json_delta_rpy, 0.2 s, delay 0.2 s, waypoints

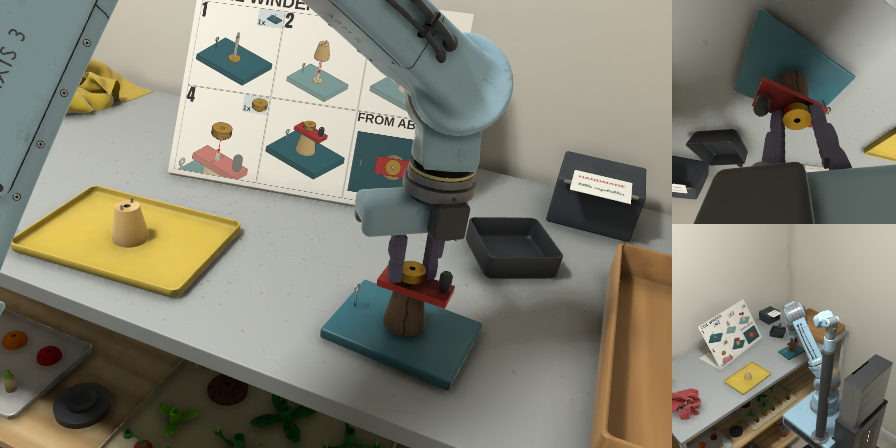R 510 -207 912, 0 0 -100, -60 80 0, 26. Base. Camera -37 -313 1287, 80 30 -52, 40 -92 7

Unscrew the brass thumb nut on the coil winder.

{"arm": {"position": {"x": 5.2, "y": 11.5, "z": 1.1}, "rotation": {"roll": 0.1, "pitch": -0.2, "yaw": 54.2}, "grip": 0.00}}
